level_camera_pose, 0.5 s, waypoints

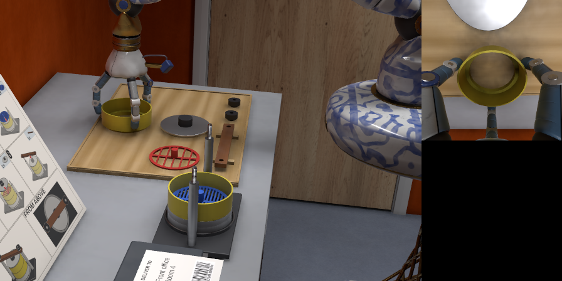R -160 621 1408, 0 100 0, -62 0 -79, 110, tips 0 -63 147, 55 31 147, -54 31 147. Base. Camera 1459, 2 44 90, 100 -5 0
R460655602500600500438500421110t500500500i500500500m500500500 B500500500

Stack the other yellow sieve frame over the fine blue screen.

R460653602500600500438500421091t500510500i487493500m514492500
